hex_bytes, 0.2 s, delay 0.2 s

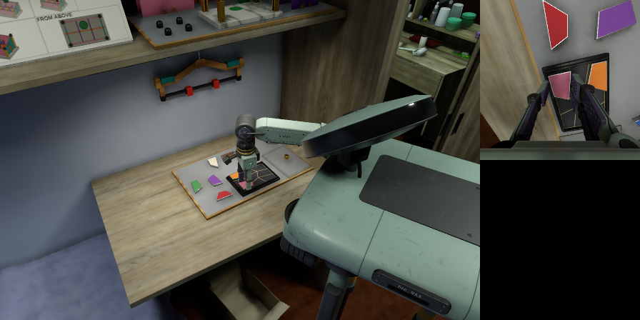R 5 889 955, 0 100 0, -33 0 94, 36. Base. Camera 943, -1 63 77, 100 2 0

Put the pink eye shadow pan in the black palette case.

80C7F0810800800800BFC800800800
